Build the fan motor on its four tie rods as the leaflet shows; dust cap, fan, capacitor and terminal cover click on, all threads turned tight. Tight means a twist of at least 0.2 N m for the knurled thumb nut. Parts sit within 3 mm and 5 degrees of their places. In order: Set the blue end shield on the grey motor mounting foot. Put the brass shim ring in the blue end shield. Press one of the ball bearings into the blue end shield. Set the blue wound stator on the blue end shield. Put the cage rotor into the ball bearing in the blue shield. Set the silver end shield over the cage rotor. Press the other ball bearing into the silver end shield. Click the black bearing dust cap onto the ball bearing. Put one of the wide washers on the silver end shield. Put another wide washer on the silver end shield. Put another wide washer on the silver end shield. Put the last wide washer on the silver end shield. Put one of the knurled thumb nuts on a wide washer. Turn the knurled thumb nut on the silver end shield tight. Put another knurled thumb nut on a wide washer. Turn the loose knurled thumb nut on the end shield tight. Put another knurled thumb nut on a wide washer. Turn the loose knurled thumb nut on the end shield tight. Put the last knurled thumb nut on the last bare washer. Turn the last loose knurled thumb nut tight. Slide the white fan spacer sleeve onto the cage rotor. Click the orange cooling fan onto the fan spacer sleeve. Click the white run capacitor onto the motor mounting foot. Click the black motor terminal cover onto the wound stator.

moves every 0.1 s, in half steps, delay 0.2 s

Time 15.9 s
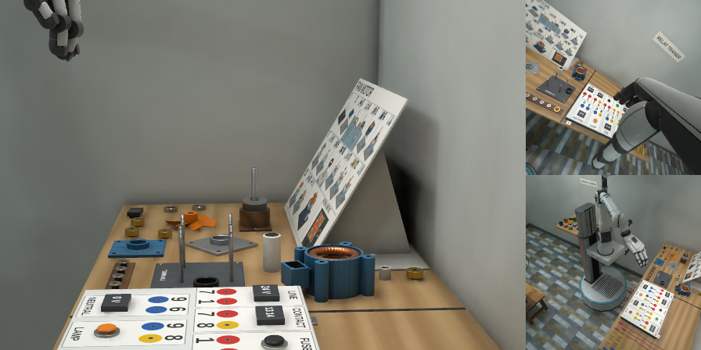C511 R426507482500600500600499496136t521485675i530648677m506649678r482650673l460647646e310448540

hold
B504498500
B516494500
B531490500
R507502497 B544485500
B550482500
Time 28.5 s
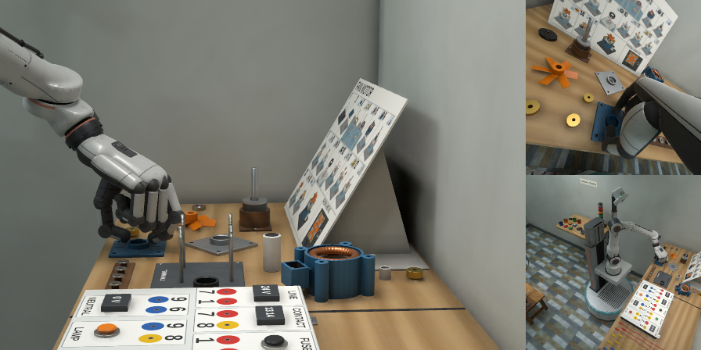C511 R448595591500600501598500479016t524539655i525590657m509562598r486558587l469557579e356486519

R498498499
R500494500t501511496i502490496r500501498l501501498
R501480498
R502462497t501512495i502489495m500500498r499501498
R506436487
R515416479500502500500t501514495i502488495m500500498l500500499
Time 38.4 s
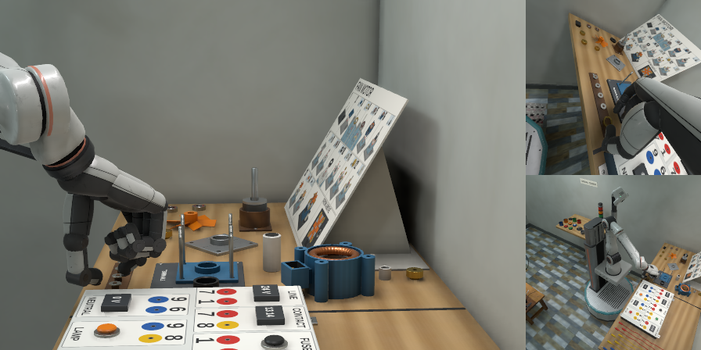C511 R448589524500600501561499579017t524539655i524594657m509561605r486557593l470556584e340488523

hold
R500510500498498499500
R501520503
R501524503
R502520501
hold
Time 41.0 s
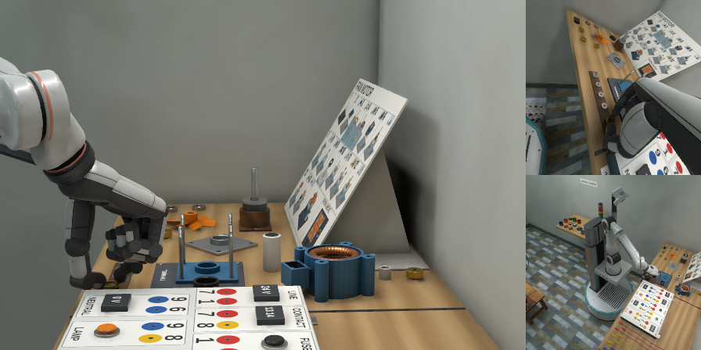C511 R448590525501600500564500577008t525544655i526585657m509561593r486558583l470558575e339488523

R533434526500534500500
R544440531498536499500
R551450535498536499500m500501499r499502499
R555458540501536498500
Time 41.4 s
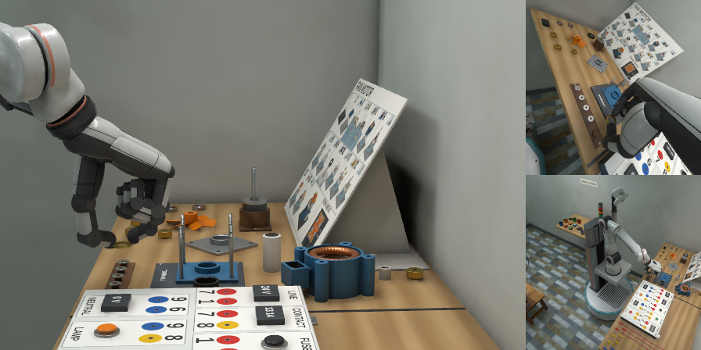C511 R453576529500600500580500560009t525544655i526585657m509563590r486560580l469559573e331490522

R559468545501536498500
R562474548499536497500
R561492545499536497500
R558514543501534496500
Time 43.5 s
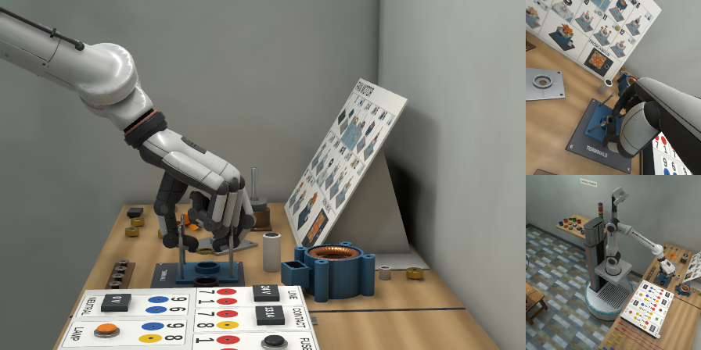C511 R479587549501600500600499497009t525544655i526585657m509564589r485561580l469560572e352486517

hold
hold
hold
hold
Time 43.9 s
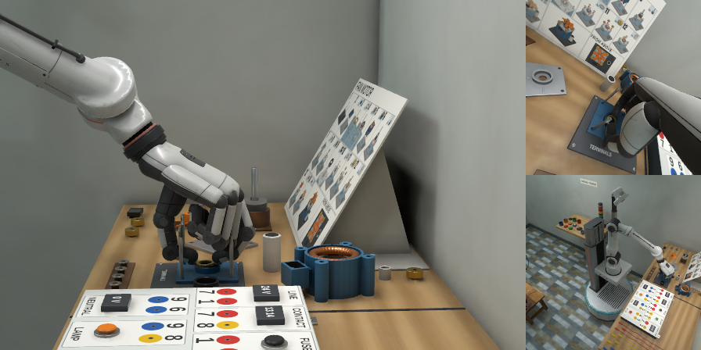C511 R478591548501600500600499497009t525544655i526585657m509564589r485561580l469560572e353486517

R501498498t501507497i501494497
R501496498t500502499i500498499
Rt500499500i500501500
Rt500498500
Rt500497500i500503500
R498496499t500497500i500503500
R498478499t500497500i500504500
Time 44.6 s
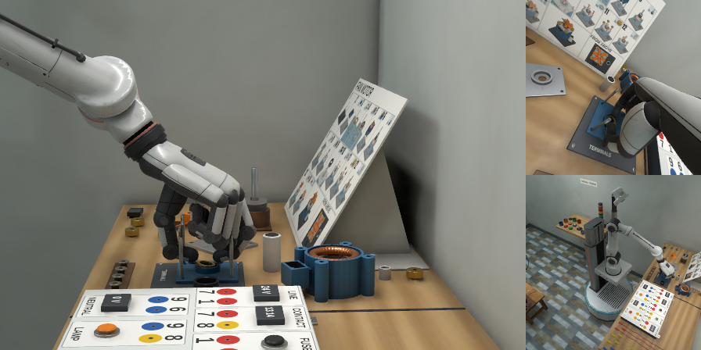C511 R479590548501600500600499497011t525543655i526585657m509564589r485561580l469560572e353486517

R500454500t500499500
R500432500
R499418502i499503500m500499504r500499502l500499502
R498424506502498501500t500498500i499504500m500499508r501500505l500497507
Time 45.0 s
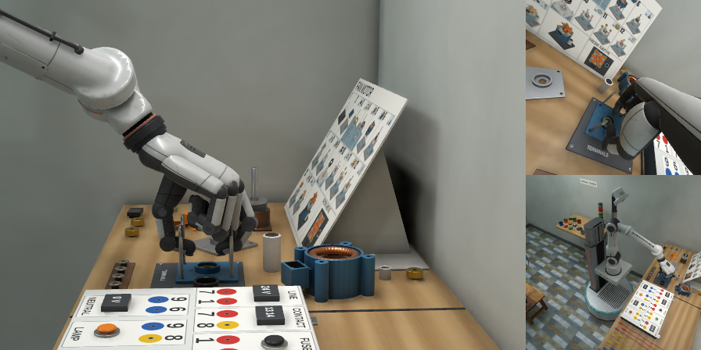C511 R479586548501600500600499497016t525540655i526590657m509564589r485561580l469560572e352486517

R496440517501496503500t500499500m500499508r501498505l500498504
R488460545499492502500m500500508r501497509l501497505
R481476577500490500500m500499507r500498507l502498504
R478492594500488500500m500499506r499499507l502498504
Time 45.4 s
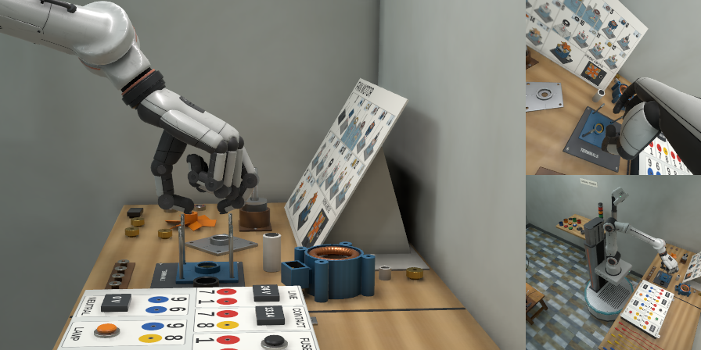C511 R478570550501600501600499498018t525539655i525594657m509563596r486560584l468557578e348487515

R478504602502486501500m500499504r499500503l501500502
R477510606502486501500r500500502l500500502
R475514607502486501500r500500501
R476516605502486501500l500501502
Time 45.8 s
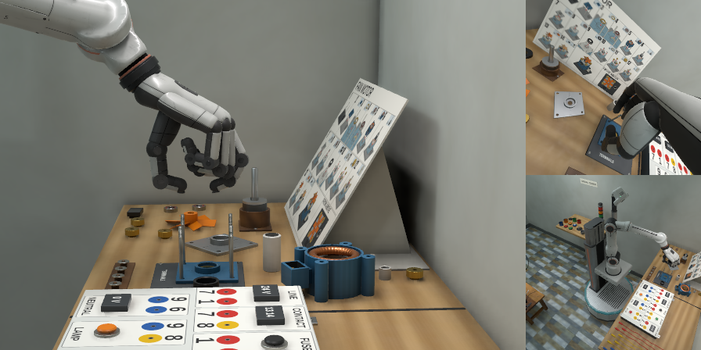C511 R474567566501600500600499506018t525539655i525594657m509562604r486557592l470555582e350487515

R476516605503486499500
R477518603503486499500
R477520603503486499500
R477522603503486502500
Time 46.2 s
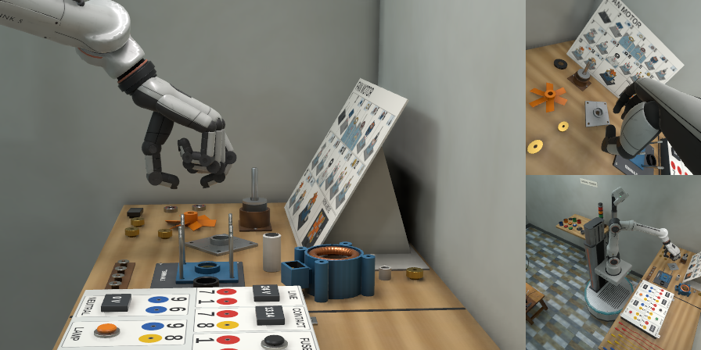C511 R469571592501600499599499517018t525539655i525594657m509562605r486557594l470555584e357486519

R477522603503486502500
R475522602503486499500
R475522602503486499500
R477522603504486501500
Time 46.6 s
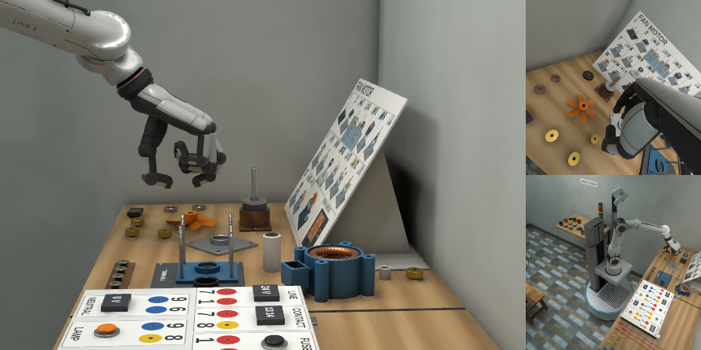C511 R463576615500600499596500527018t525539655i525594657m509562605r486557594l470556585e365487528

R480524603504486501500
R478526602503486499500
R478528599503488499500
R481530591503488499500
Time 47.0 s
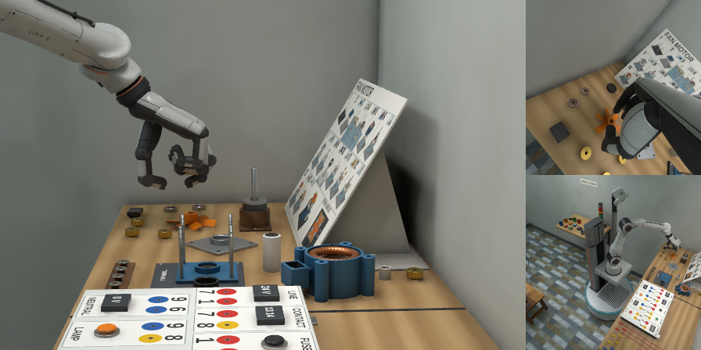C511 R459580635500600500594500535018t525539655i525594657m509562605r486557594l470556585e371491539

R484530576503490499500
R489528548503492499500
R495524521
R499514504
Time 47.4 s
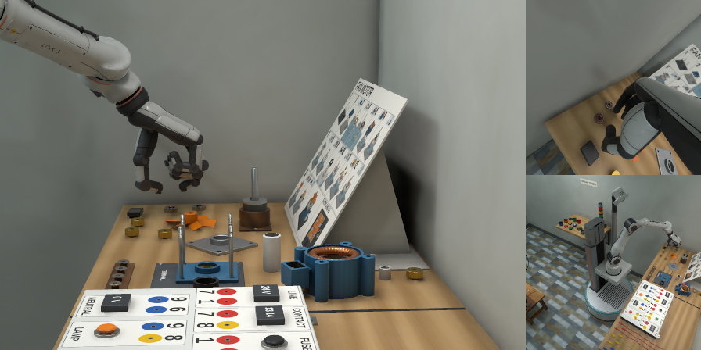C511 R454587657500600499590501544018t525539655i525594657m509562605r486557594l470556585e376496552

hold
R501500498503500499500
hold
R499498497
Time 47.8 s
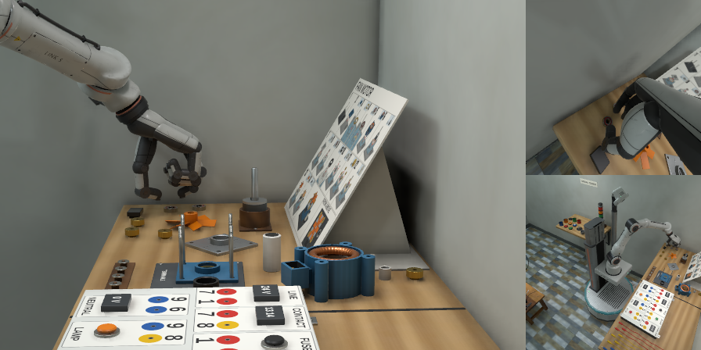C511 R453591660500600500589500546018t525539655i525594657m509562605r486557594l470556585e377497554

hold
hold
hold
R501508498
R500520500
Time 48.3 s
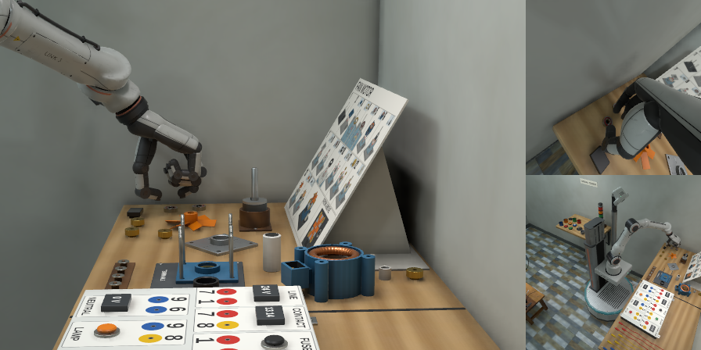C511 R453591660500600501589499546018t525539655i525594657m509562605r486557594l470556585e377497554

R500524500
R500518500
R501508498
R499502497
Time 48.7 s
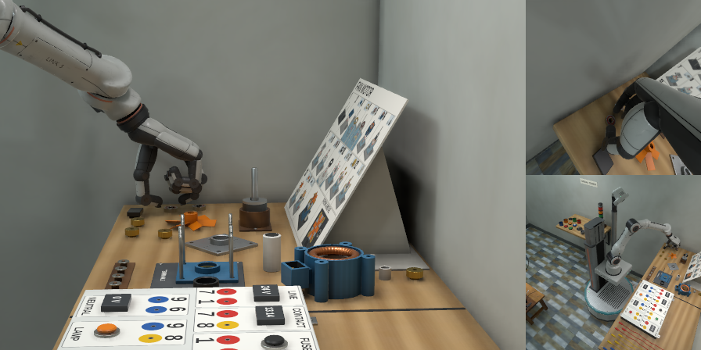C511 R453595661500600501589500546018t525539655i525594657m509562605r486557594l470556585e377498555

hold
Rt500503500i500496500
Rt500505500i500494500
Ri500494500
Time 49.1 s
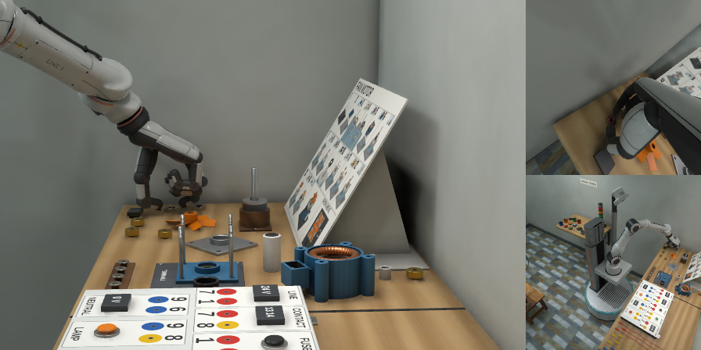C511 R453596661500600501589499546017t525539655i525594657m509562605r486557594l470556585e378498555

Rt500503500i501494500
Ri501494500
Rt500502500i501494500
Rt500500499i500498498
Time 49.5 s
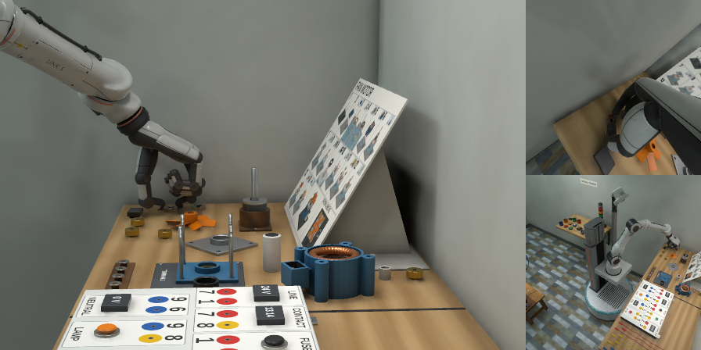C511 R453596661500600501589499546009t525544655i525586657m509562605r486557594l470556585e377498555

Rt501505497i501495496m500500497r500500497l501500498
Rt501510495i502491494m500499495r500500496l501501496
Rt500508497i501493497r500500496
Rt500505498i500496498m500500495r500500496l501501496
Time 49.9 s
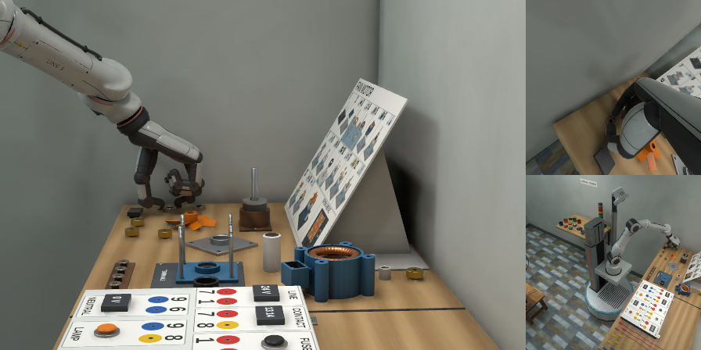C511 R453596661500600501589500546009t525543655i525585657m509562604r486557593l470556584e377498555

R498494499m500500495r500500496l501501497
R499490497m500500496r500501496l500501497
R499478497m500500496r500501496l500501497
R501470491m500500496r500501496l500501497
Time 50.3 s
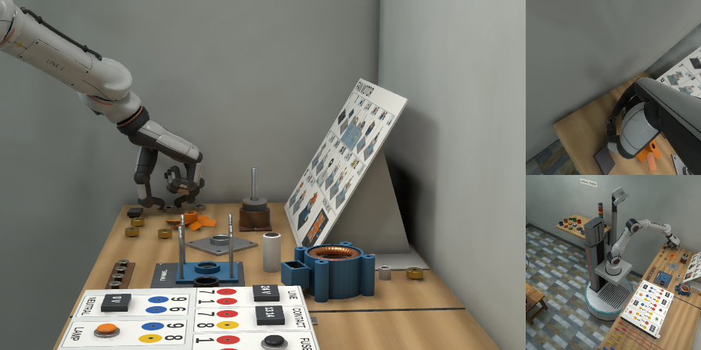C511 R453595661500600501589500546008t525543655i525585657m509561597r486557587l470557578e377498555

R507464469500504500500m500500496r500501496l500501497
R513464443500508500500m500501497r499501497l500501497
R516462421500510500500
R518464408500510500500t500506498i501494498m500502498r499502498
